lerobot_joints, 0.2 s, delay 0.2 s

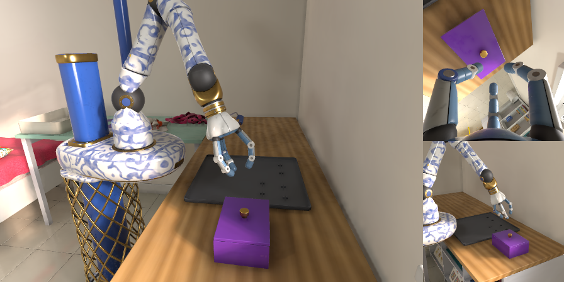R joints -35 23 -54 128 59 21 -22, 505 -102 219, 42 -11 -90, 64 -66 38, 44, tips 0 -30 147, 26 15 146, -26 15 147. Torso joints 582. Base. Camera 727 -693 509, -42 85 -32, 90 44 -4
{"j1.pos": -35.0, "j2.pos": 23.0, "j3.pos": -54.4, "j4.pos": 127.6, "j5.pos": 58.6, "j6.pos": 21.0, "j7.pos": -22.1, "grip.pos": 31, "thumb_x.pos": 0.0, "thumb_y.pos": -30.2, "thumb_z.pos": 146.6, "index_x.pos": 25.8, "index_y.pos": 15.4, "index_z.pos": 146.5, "middle_x.pos": -26.0, "middle_y.pos": 15.1, "middle_z.pos": 146.7, "t1.pos": 581.9, "forward.pos": 0.0, "left.pos": 0.0, "turn_left.pos": 0.0}

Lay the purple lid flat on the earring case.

{"j1.pos": -36.1, "j2.pos": 19.0, "j3.pos": -55.2, "j4.pos": 129.6, "j5.pos": 59.1, "j6.pos": 19.1, "j7.pos": -24.1, "grip.pos": 31, "thumb_x.pos": 0.0, "thumb_y.pos": -30.3, "thumb_z.pos": 146.6, "index_x.pos": 26.1, "index_y.pos": 15.5, "index_z.pos": 146.5, "middle_x.pos": -26.1, "middle_y.pos": 15.1, "middle_z.pos": 146.7, "t1.pos": 582.2, "forward.pos": 0.0, "left.pos": 0.0, "turn_left.pos": 0.0}
